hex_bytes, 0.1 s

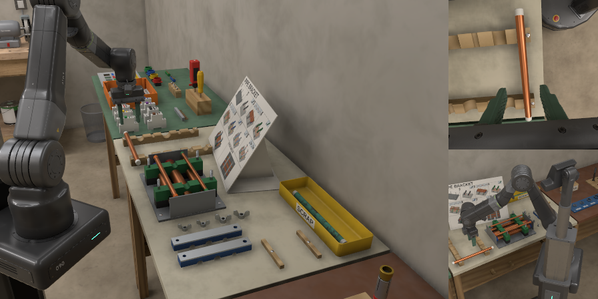R -335 582 1393, 0 100 0, -93 0 -36, 48. Base. Camera 724, 1 45 89, 100 -2 0

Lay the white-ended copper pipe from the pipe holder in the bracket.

7FE7FE8487FE8097FFA72800800800
